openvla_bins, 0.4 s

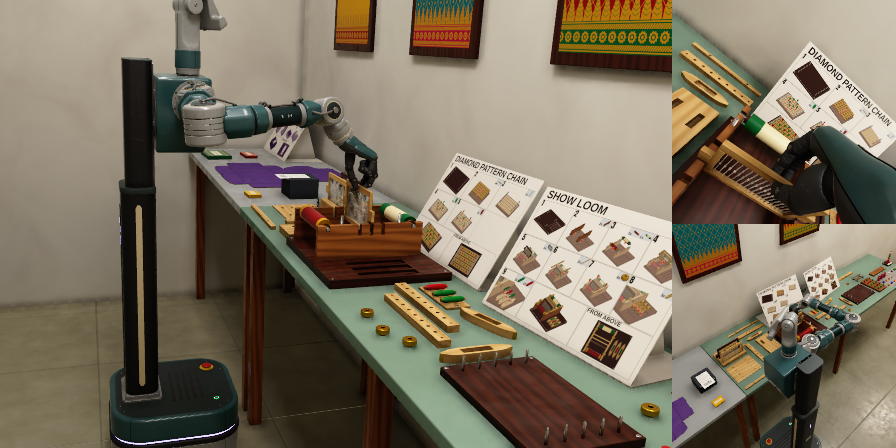R 62 -103 1837, -3 97 25, 94 -5 33, 4, tips 15 37 124, 24 56 125, 7 56 125, -10 43 56, -22 42 51. Base. Camera 1348, 5 -97 -25

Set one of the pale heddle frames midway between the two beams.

128 130 129 128 128 128 0 128 128 128 128 128 128 128 128 128 128 128 128 128 128 128 128 128 128
